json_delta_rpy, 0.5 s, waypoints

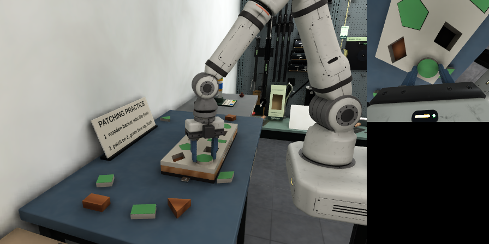R 440 151 65, 0 0 -100, -85 -53 0, 54. Base. Camera 294 863 420, 27 -91 -32, -96 -28 -1

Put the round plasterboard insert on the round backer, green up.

{"arm": {"position": {"x": 0.1, "y": 0.0, "z": -4.2}, "grip": 0.45}, "base": {"forward": 0.1, "left": 0.0, "turn_left": 0.0}}
